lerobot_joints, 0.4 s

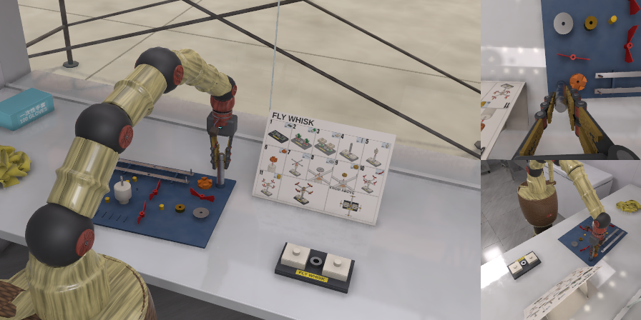R joints 2 48 19 57 0 55 -8, 793 -22 108, 0 0 -100, -12 99 0, 23. Torso joints 261. Base. Camera -560 -587 1094, 78 29 -55, 37 -93 4
{"j1.pos": 1.7, "j2.pos": 48.5, "j3.pos": 18.7, "j4.pos": 56.9, "j5.pos": -0.2, "j6.pos": 55.4, "j7.pos": -8.5, "grip.pos": 18, "t1.pos": 260.8, "forward.pos": 0.0, "left.pos": 0.0, "turn_left.pos": 0.0}

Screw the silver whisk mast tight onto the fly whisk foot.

{"j1.pos": 1.7, "j2.pos": 47.4, "j3.pos": 18.4, "j4.pos": 57.4, "j5.pos": -0.2, "j6.pos": 56.4, "j7.pos": -8.7, "grip.pos": 9, "t1.pos": 260.8, "forward.pos": 0.0, "left.pos": -0.1, "turn_left.pos": 0.0}
